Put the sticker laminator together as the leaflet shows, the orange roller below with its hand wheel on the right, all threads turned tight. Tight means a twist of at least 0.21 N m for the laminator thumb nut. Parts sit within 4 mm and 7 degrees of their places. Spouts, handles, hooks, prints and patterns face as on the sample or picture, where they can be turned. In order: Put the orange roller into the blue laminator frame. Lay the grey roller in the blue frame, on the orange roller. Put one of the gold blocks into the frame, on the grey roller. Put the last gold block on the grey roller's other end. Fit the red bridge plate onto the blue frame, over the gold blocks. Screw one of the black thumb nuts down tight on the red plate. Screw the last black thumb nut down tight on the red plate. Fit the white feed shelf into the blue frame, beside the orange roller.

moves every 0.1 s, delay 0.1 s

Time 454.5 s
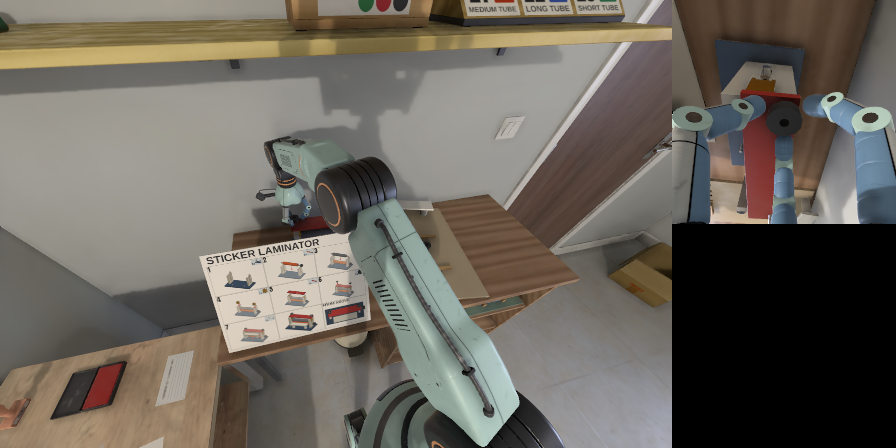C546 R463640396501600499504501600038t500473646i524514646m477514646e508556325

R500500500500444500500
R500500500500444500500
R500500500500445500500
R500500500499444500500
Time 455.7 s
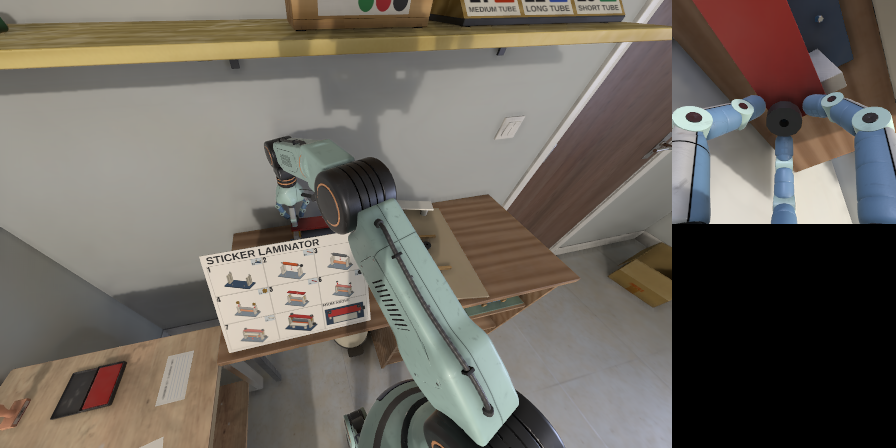C546 R463640396501600499440500420038t500473646i524514646m477514646e508556325

R500500500500443500500
R500500500499444500500
R500500500499448500500
R500500500500468500500
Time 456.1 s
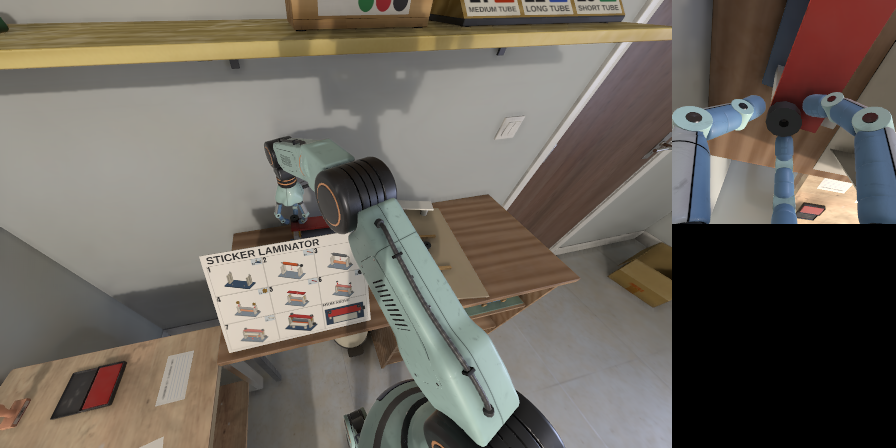C546 R463640396501600499520499402038t500473646i524514646m477514646e508556325

hold
hold
hold
Rt500511500i491495500m509494500
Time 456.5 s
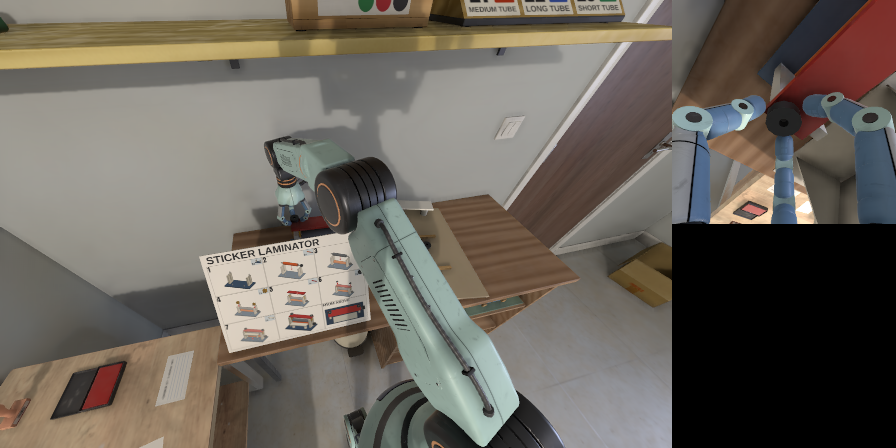C546 R463640396501600499538499407038t500473646i524514646m477514646e508556325

hold
Rt500502500i498499500m502499500
Rt500503498i494497497m506497497
Rt500509494i487492492m513492492
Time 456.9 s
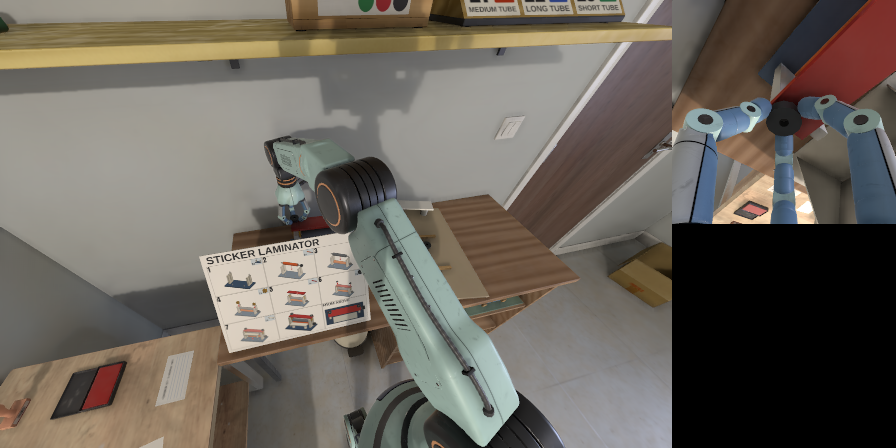C546 R463640396501600499538499407028t500478646i519511647m481511647e508556325

Rt500515493i481489489m519489489
R500500500500512500500
R500499500500535500500
R500499500501550500500
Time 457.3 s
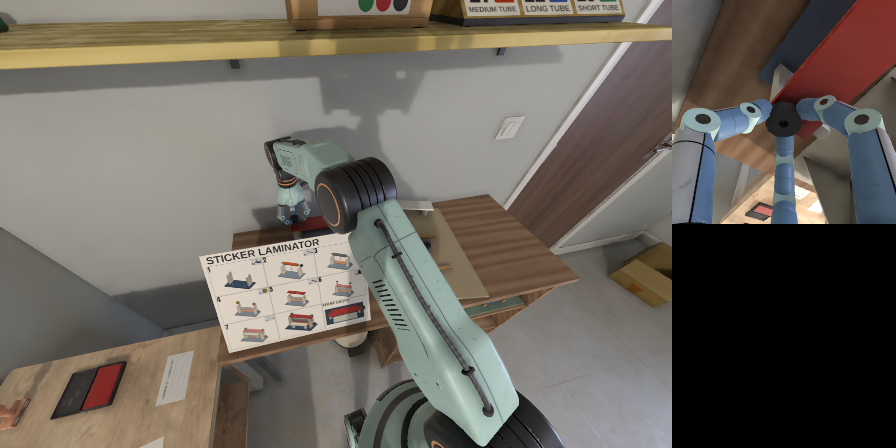C546 R463640395501600499515499401025t500480645i518510645m483511646e508556325

R501499499501556500500
R501499499500556500500
R501499500500556500500
R501499499500556500500
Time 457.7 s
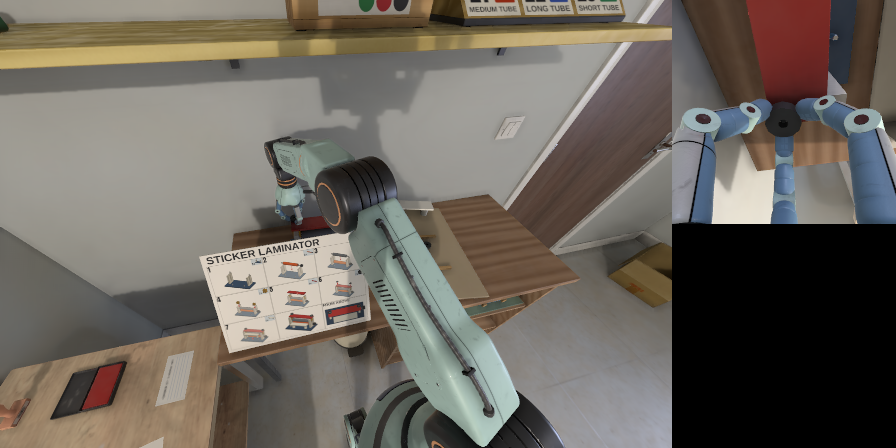C546 R463640395501600499436500423025t500480646i518510645m483511646e509556324

R500499499501556500500i483490491m517488490
R500499499501555500500
R501499499500557501500
R501500499500556501500
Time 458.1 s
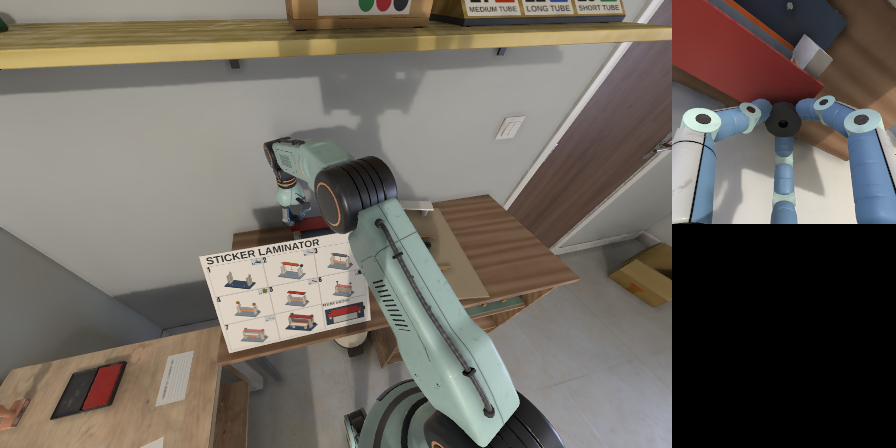C546 R463640395501600500400501497025t500480646i518510645m482510646e509555324

R500499499500556500500
R500499499500556500500
R500500499501556500500
R500499499501555500500
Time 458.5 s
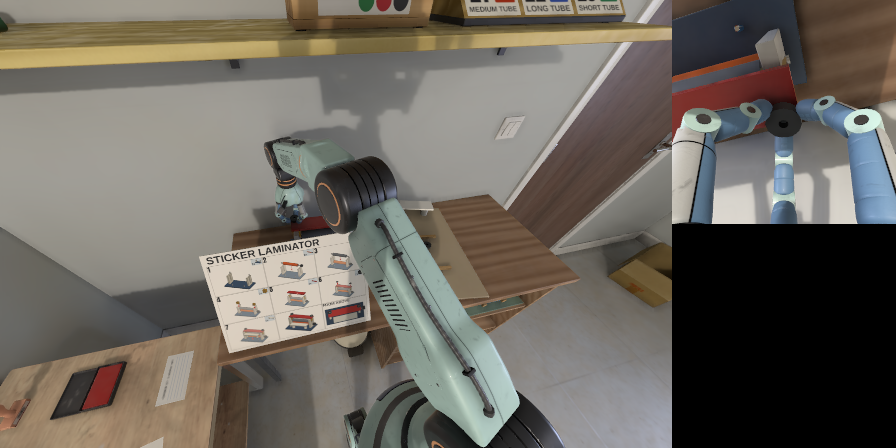C546 R463640395501600500431501573025t500480645i518511645m482510646e508555324

R500499499500556500500
R500500499500557501500
R500500499501556501500
R500499499500556500500
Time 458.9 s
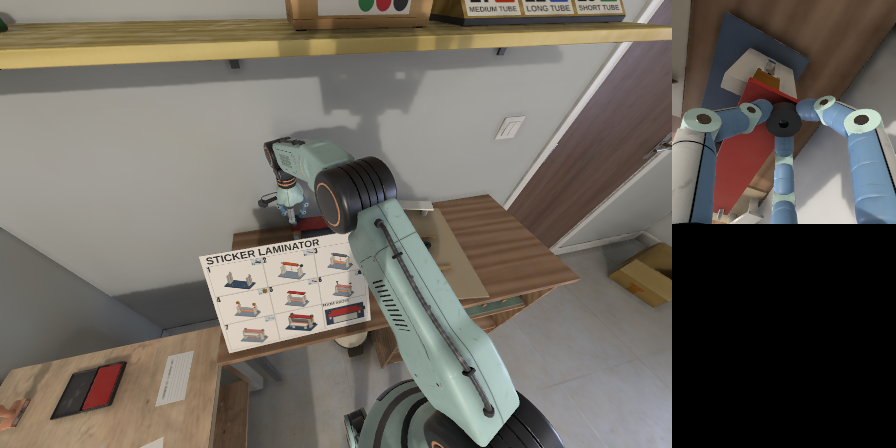C546 R463640395501600500510500600025t500480645i518511646m482511646e508555324

R500499499500555500500
R500500499500556500500
R500500499501556500500
R500500499501556500500m516487490
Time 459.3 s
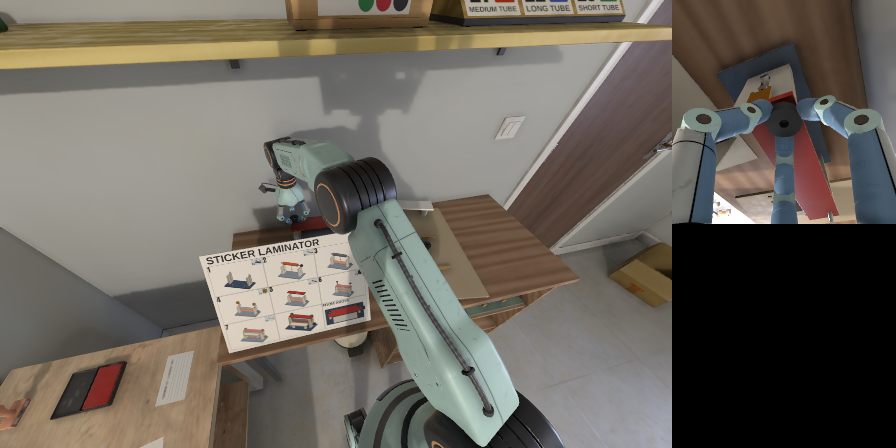C546 R463640395501600500581499559025t500480645i518510646m483511646e508556324

R500500499500556500500
R500500500500556500500
R500500500501556500500
R500500499501555500500
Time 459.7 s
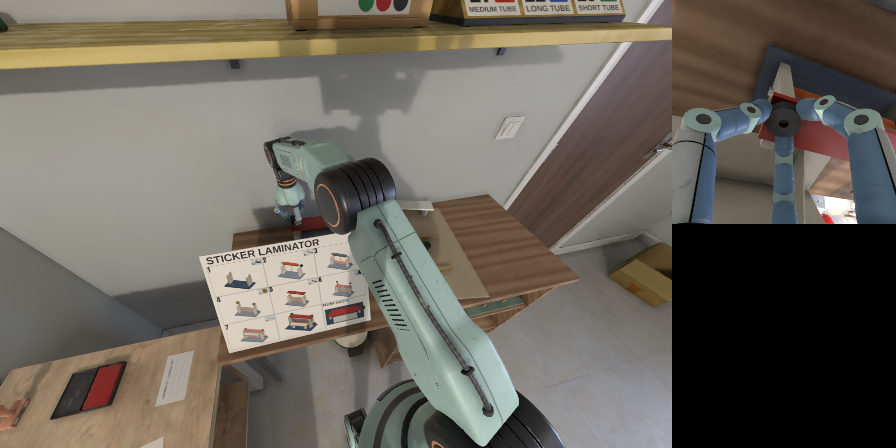C546 R463641396501600500598499478025t500480646i518510646m482510646e508556325

R500500499500555500500
R500500500500542500500
R500500500500521500500
hold
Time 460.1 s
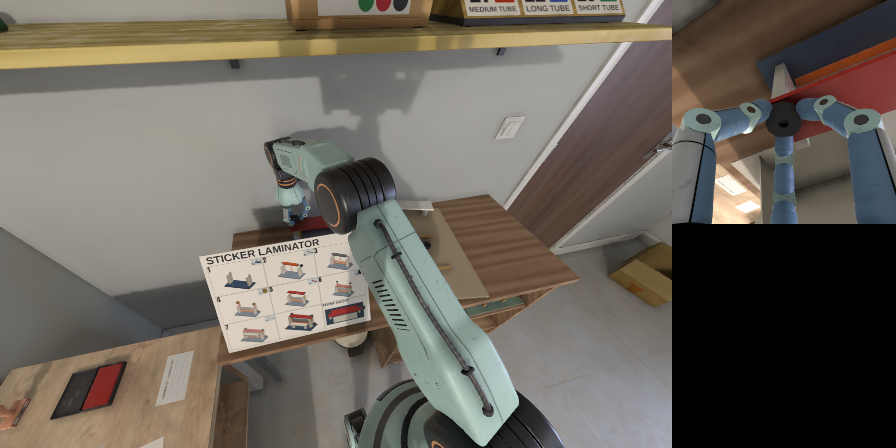C546 R463641396501600499568499427025t500480646i518510646m482510646e508556325

hold
Rt500510495i487492493m512490493
Rt500503499i496497498m504497498
Rt500499500i501501500m499501500
Rt500497500i503502500m497502500
Rt500496500i503502500m497502500
hold
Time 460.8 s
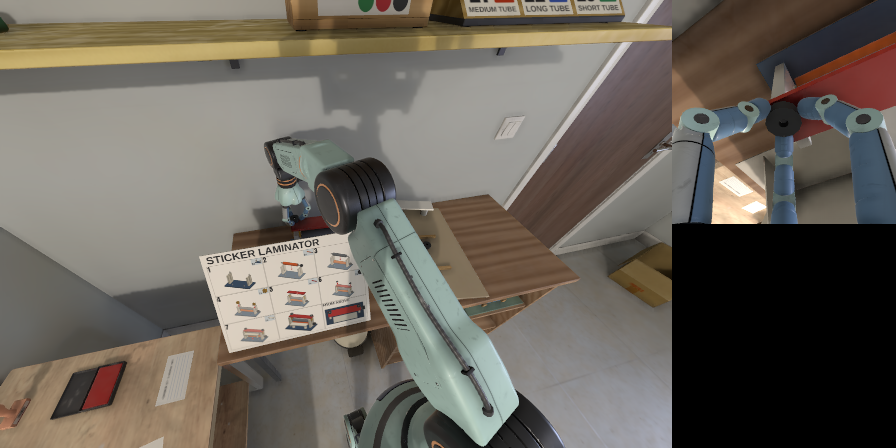C546 R463640396501600499568499427030t500477646i520512646m480512646e508556325

Ri502501500m498501500
Rt500498500m498501500
R500500500500496500500i502501501
R500500500500477500500m498501501
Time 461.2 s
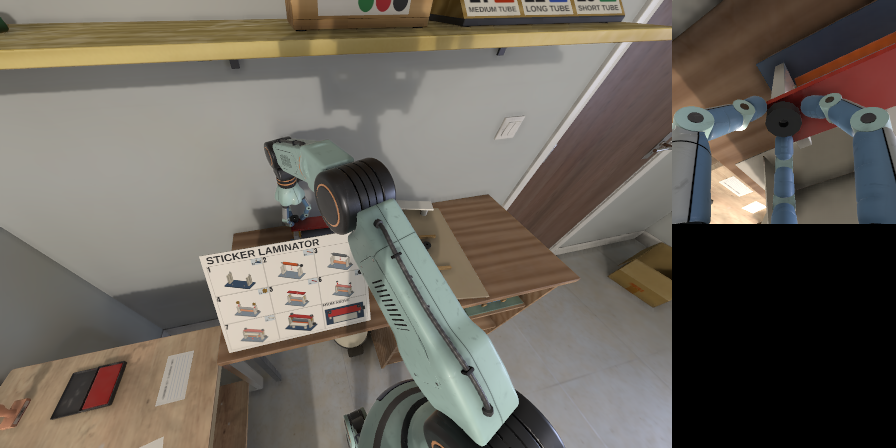C546 R463641396501600499570498429036t500474646i523513646m478513646e508556325

R500500500500456500500t500499501
R500499499500446500500
R500499499500444500500
R500500500499444500500
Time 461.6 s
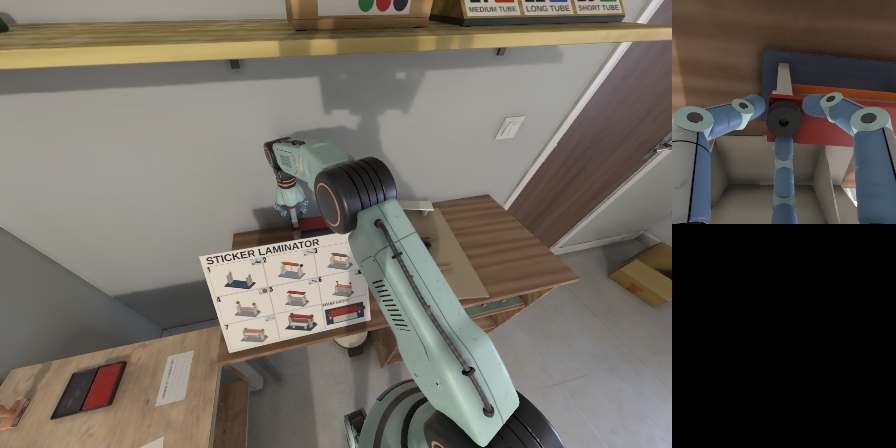C546 R463640395501600500600499494039t500473647i524513647m476514647e508555324

R500500500499443500500
R500500500500444500500
R500500500500444500500
R500500500499444500500
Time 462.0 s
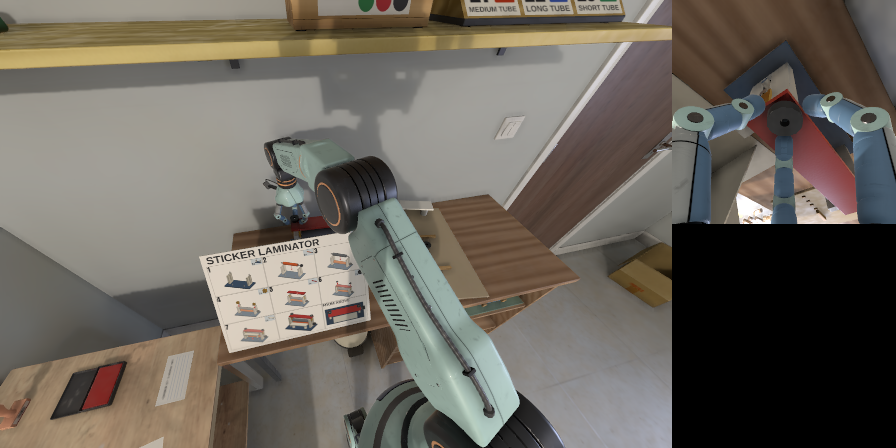C546 R463640395501600500570499572039t500473647i524513647m476514647e508555324

R500500500499445500500
R500500500500445500500
R500500500500445500500
R500500500500444499500
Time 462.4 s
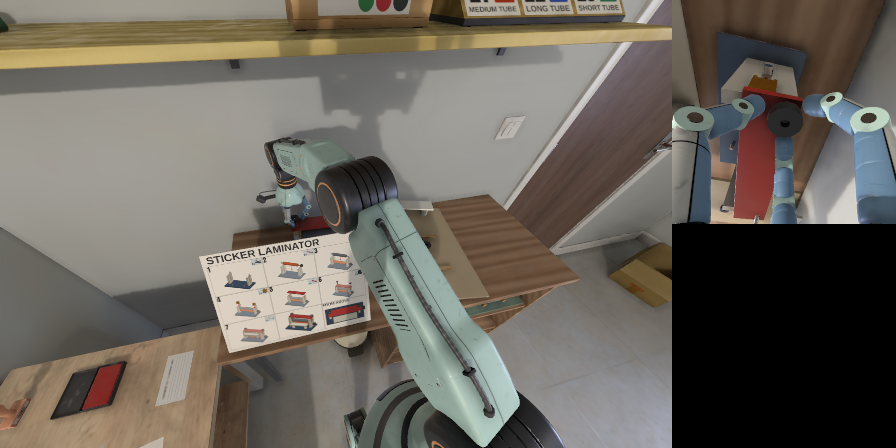C546 R463640395501600500493500600039t500473647i524513647m476514647e509555324

R500500500499444499500
R500500500499444500500
R500500500499444500500
R500500500500444500500
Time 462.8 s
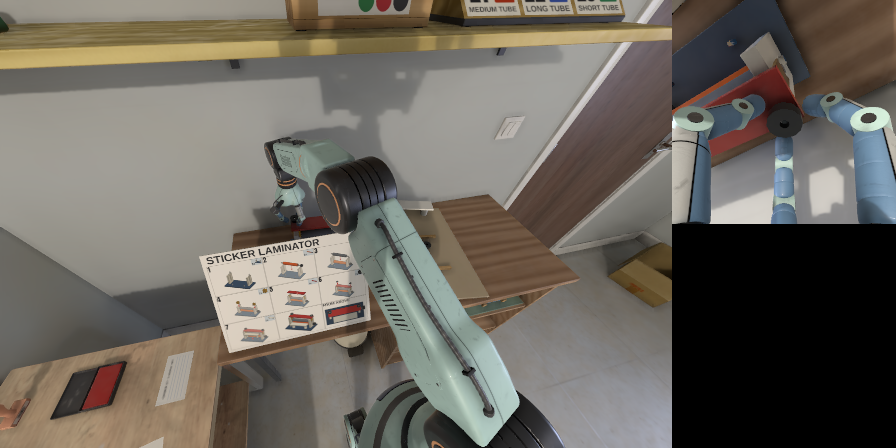C546 R463640395501600499421501562039t500473647i524513647m476514647e508556324

R500500500500443500500
R500500500500443499500
R500500500500445499500
R500500500499444500500
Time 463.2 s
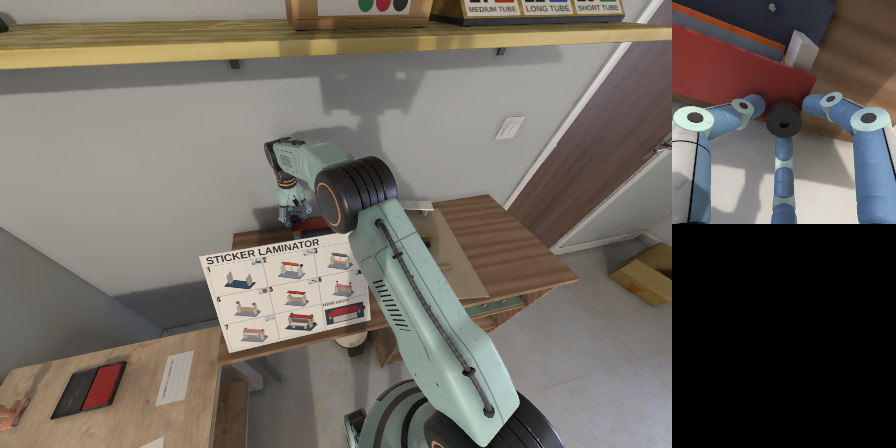C546 R463641395501600500402501482039t500473647i524513647m476514647e508555324

R500500500499444500500
R500500500500445500500
R500500500500444500500
R500499500500444499500
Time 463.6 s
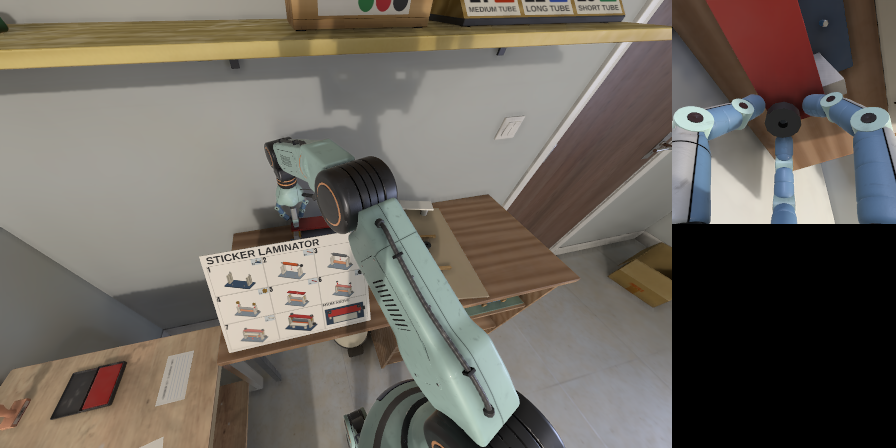C546 R463640395501600500449500414039t500473647i524513647m476514647e509555324

R500500500500444499500
R499500500499444500500
R500500500499449500500
R500500500500468500500
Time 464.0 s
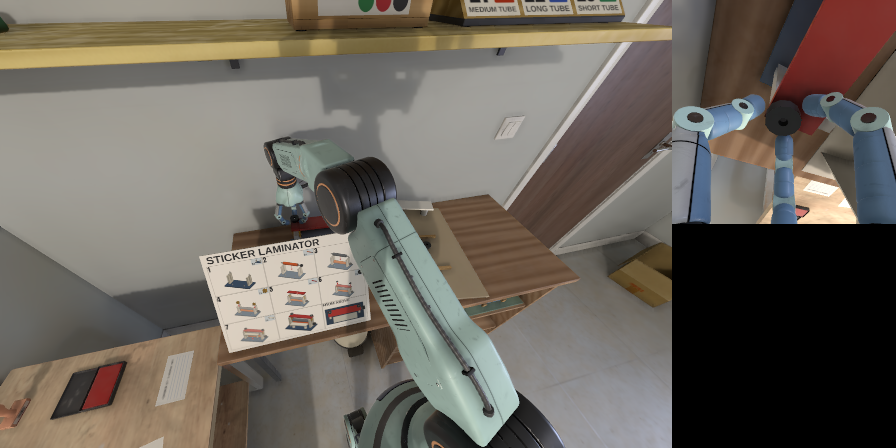C546 R463640395501600499528499404039t500473647i524513647m476514647e508556324

R500500500
hold
hold
Rt500511500i490495500m510494500
Rt500505498i494497498m505497498
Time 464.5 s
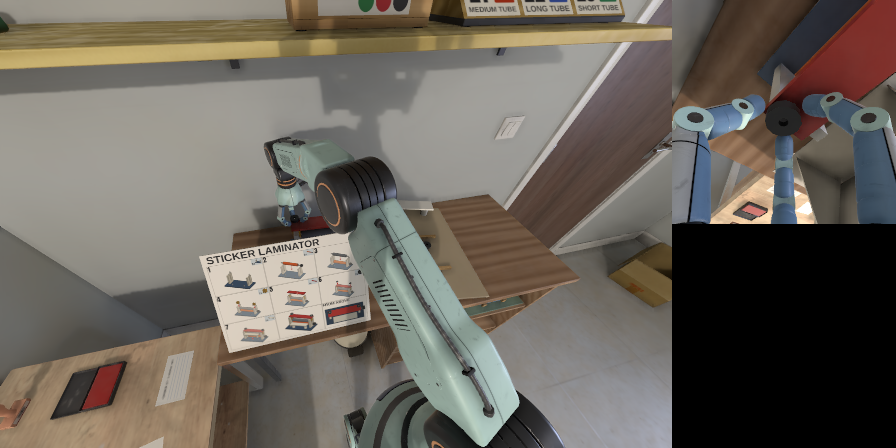C546 R463640395501600500538499407038t500473647i524513647m476514647e508556324

Rt500504500i496498500m504498500
Rt500504499i497498499m503498499
Rt500510497i490494496m511494496
Rt500516493i482489490m518489490
Rt500518491i479488488m521488488
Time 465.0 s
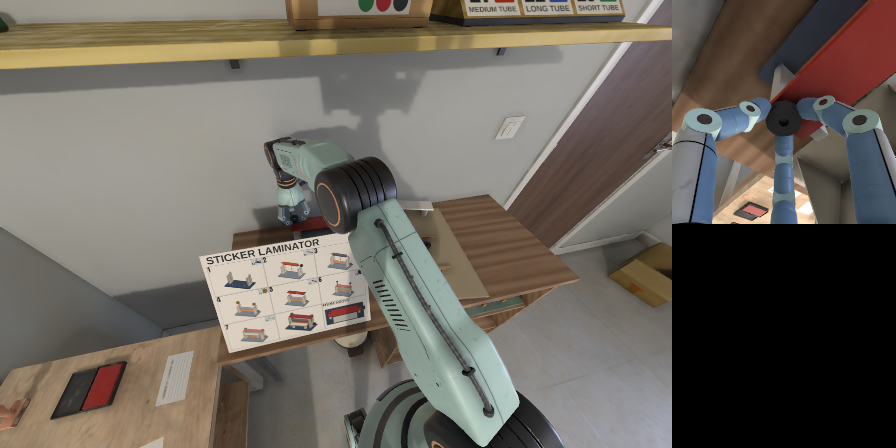C546 R463641395501600500538499407025t500479647i518510646m482510646e508556324

hold
R501499500500512500500t500517492
R501499500500535500500
R500500500500550500500
R500500500500556500500
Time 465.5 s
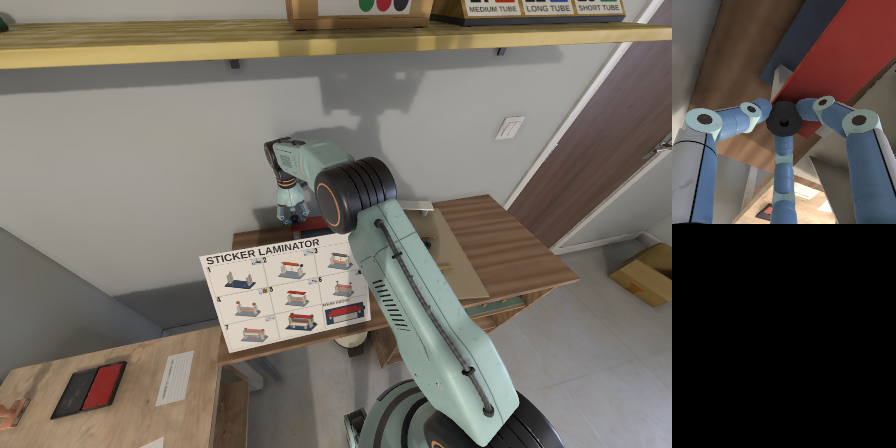C546 R463641395501600499504499400024t500480646i517510646m483510646e508556325

R500499499501556500500
R500499499501556500500
R501500500500555500500
R501500500500555500500
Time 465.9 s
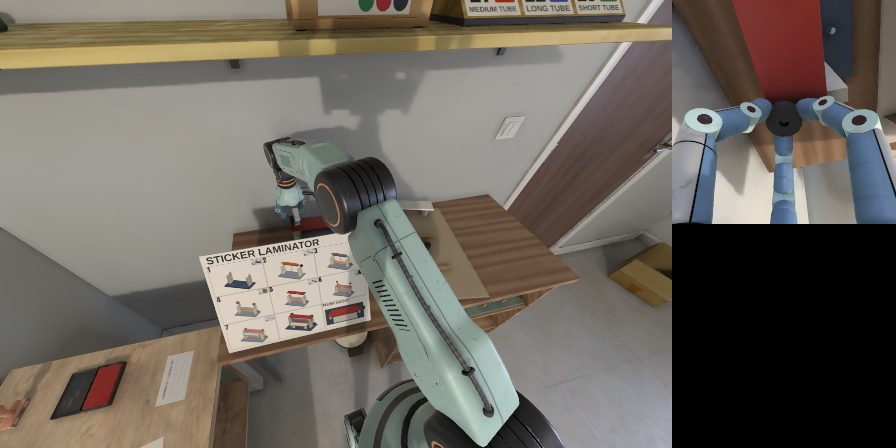C546 R463641395501600500428501430024t500480646i517510646m483510646e508556325

R500499500501556500500
R500499499501555500500
R500500499500556501500
R500500500500556501500
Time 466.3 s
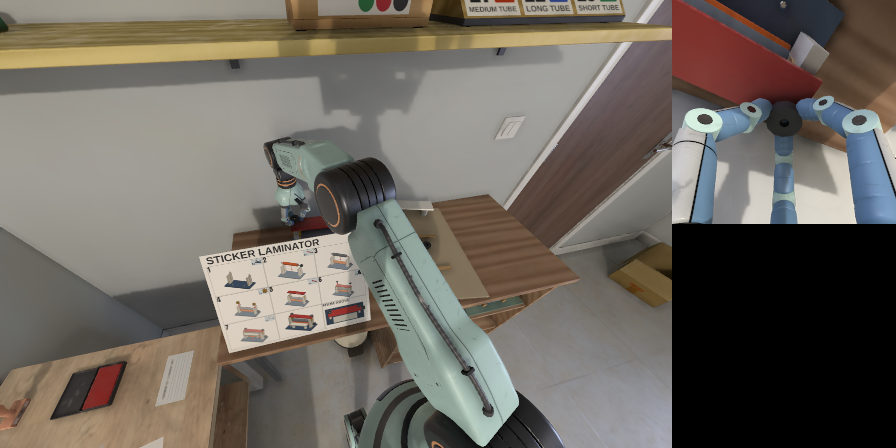C546 R463641396501600500400501507024t500480646i517510646m483510646e508556325

R500499500500557500500
R500499500501555500500
R500500500501555500500
R500500499500555500500
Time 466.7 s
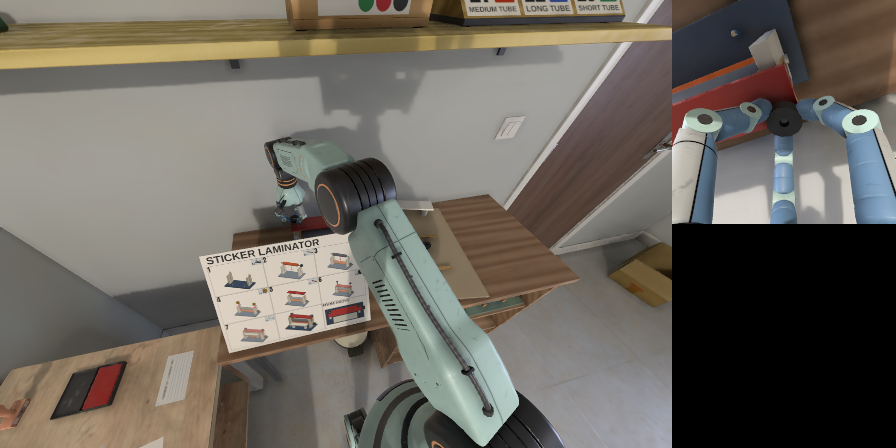C546 R463641396501600500439501579024t500480646i517510646m483510646e508556325

R500500500500557500500
R500500500501557500500i480487488m520489489
R500499499501556500500
R500500500501556500500
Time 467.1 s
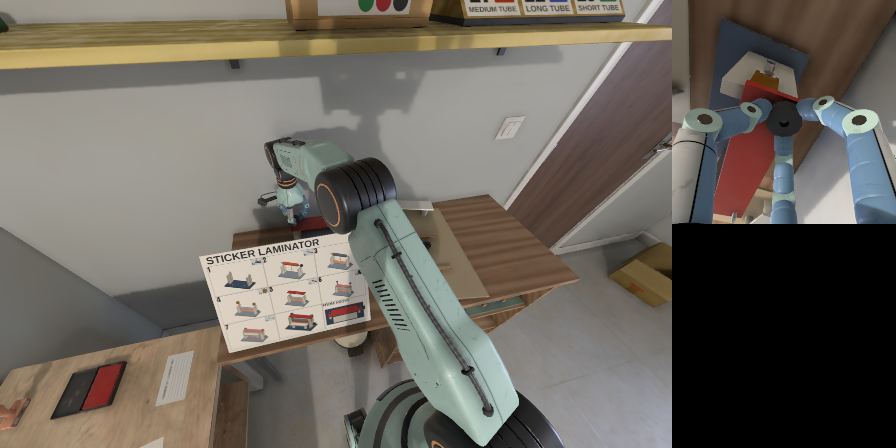C546 R463641396501600500520500598024t500480646i518510646m483510646e508556325

R500500500500555500500
R500499500501557501500
R500500500501556500500
R500500500500555500500
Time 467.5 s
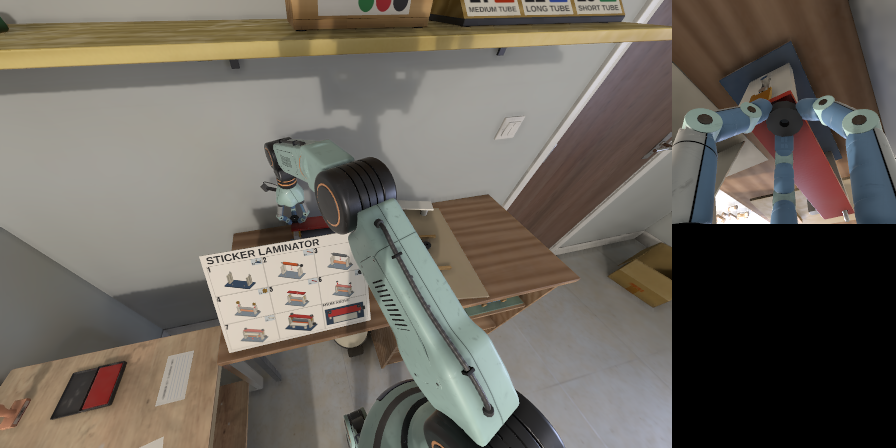C546 R463641395501600500587499550024t500480646i518510646m483510646e508556324

R500500500500555500500
R500500500501557500500
R500500500501556500500
R500500500500556500500
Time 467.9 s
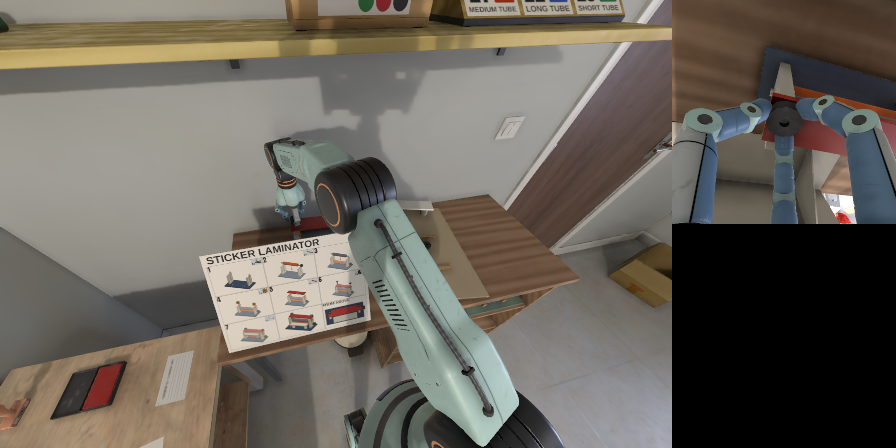C546 R463641395501600500595499468024t500480646i518510646m483510646e508556324

R501500500500543500500
R501500500500521500500
hold
hold
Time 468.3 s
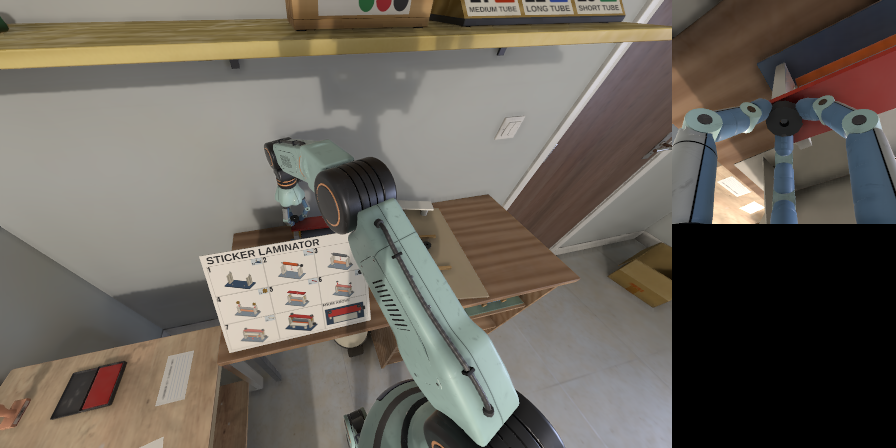C546 R463641395501600499568499427024t500480646i518510646m483510646e508556325

Rt500513495i484490492m515492493
Rt500504499i494497498m505497498
R501499500500500500500t500499500i501500500m499500500
Rt500497500i503502500m498502500
R500500500t500496499i504503499m496503499
Rt500495499i505503499m495503499
Ri504502500m496503500
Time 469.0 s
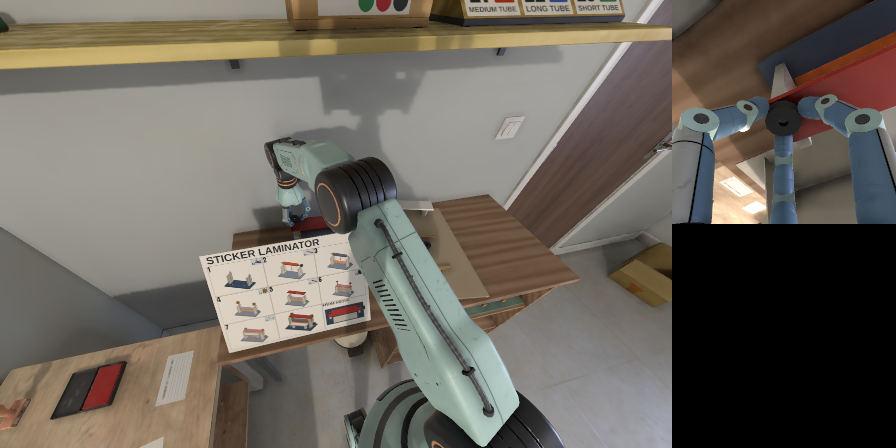C546 R463641395501600499568499427032t500475647i521512646m479512646e508556325

Rt500498500
R500500500500496500500
R500500500500476500500
R500500500500456500500
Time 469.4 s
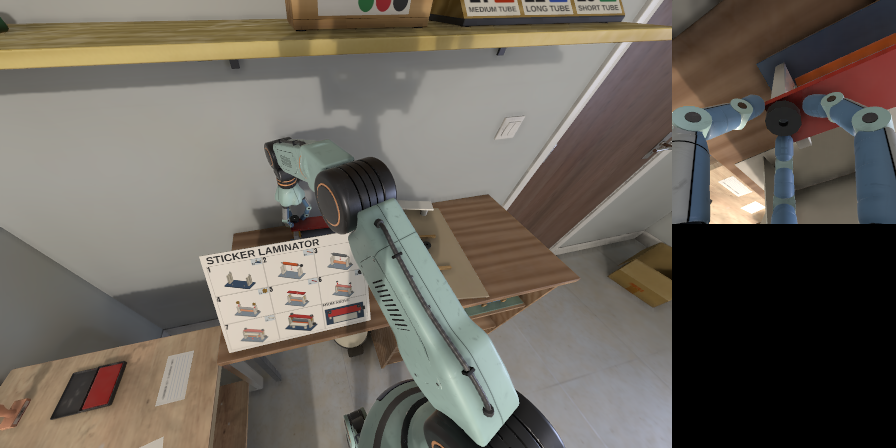C546 R463641395501600499574499432039t500472646i524513646m476514646e508556325

R500500500500447500500
R500500500500444500500
R500500500499445500500
R500500500499443500500
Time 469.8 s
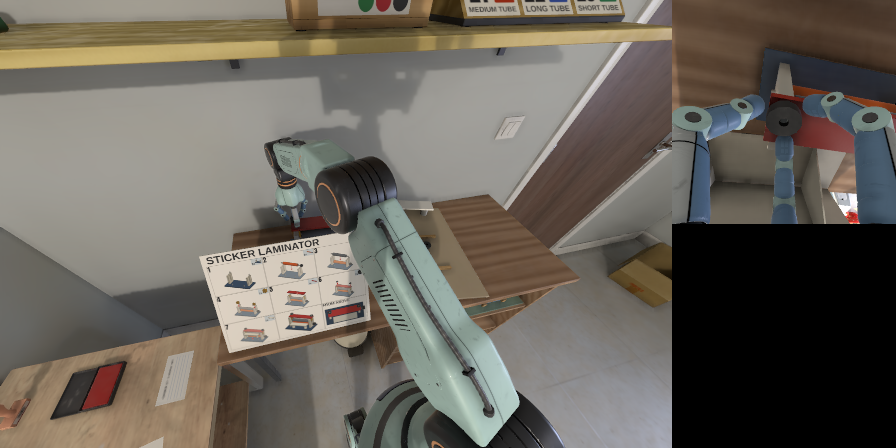C546 R463641395501600500600499505039t500472646i524513646m476514646e508556325

R500500500500444500500
R500500500500445500500
R500500500500443500500
R500500500500444500500
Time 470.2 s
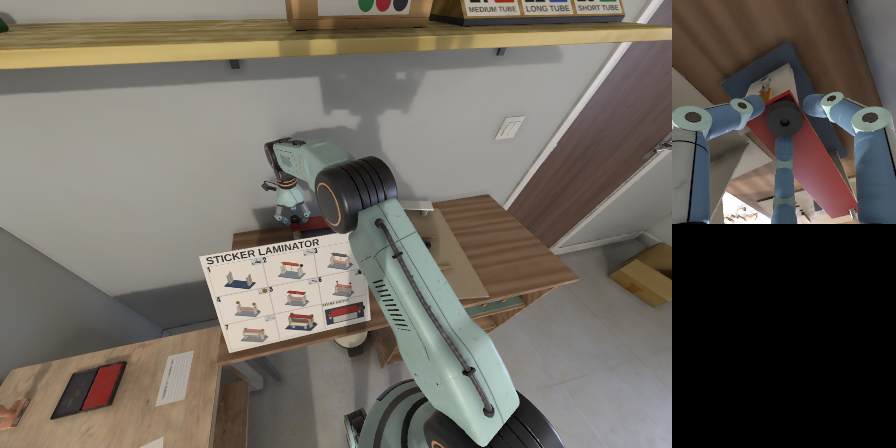C546 R463641395501600500562500578039t500472646i524513646m476514646e508556324

R500499500499444499500
R500500500499445499500
R500500500500445500500
R500500500500444500500
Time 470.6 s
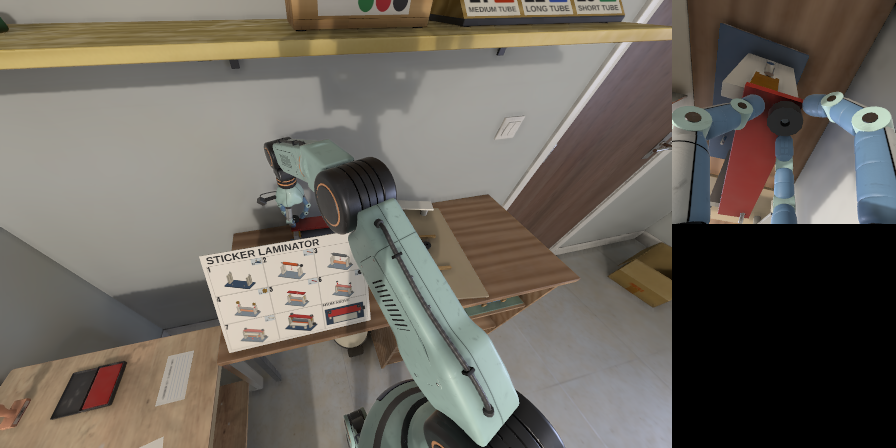C546 R463641395501600500482501598039t500472646i524513646m476514646e509555324

R500500500499445500500
R500500500499444500500
R500500500500444500500
R500500500500444500500
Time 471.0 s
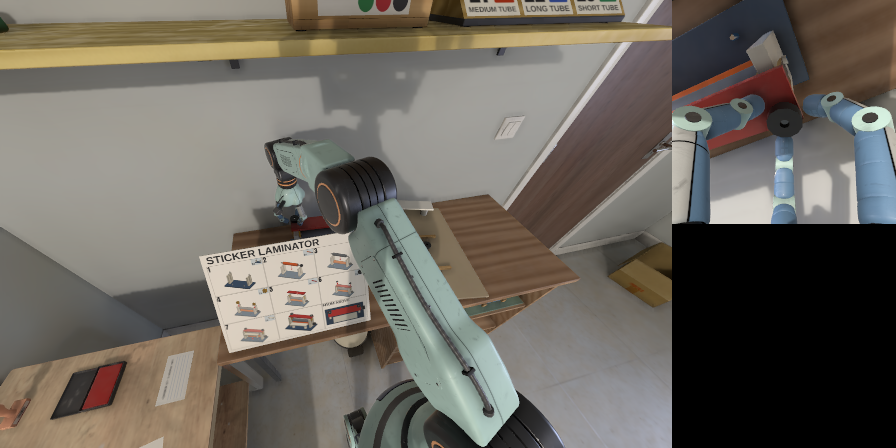C546 R463641395500600499414501552039t500472646i524513646m476514646e509555324

R500500500500445499500
R500500500500445499500
R500500500499444500500
R500500500499445500500
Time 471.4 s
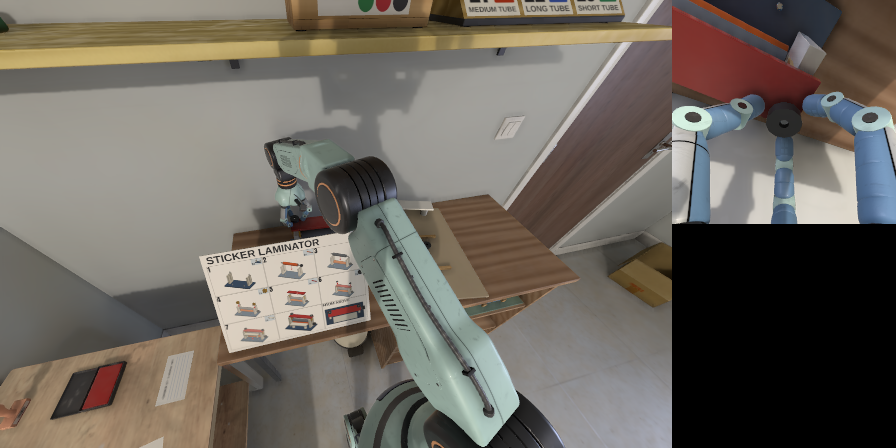C546 R463641395501600500404501471039t500472646i524513646m476514646e508556325

R500500500500445500500
R500500500500444500500
R500500500500445500500
R500500500500444500500
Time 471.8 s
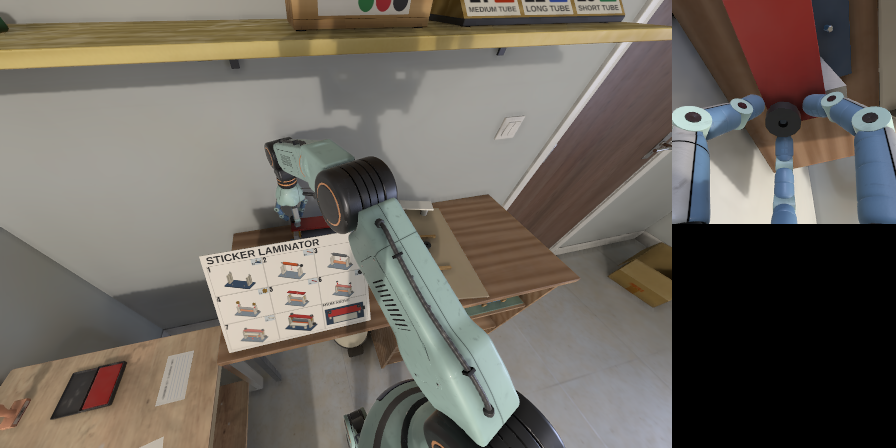C546 R463641395501600499458500409039t500472646i524513646m476514646e509556325

R500500500500444499500
R500500500500447499500
R500500500500468500500
R500500500500489500500
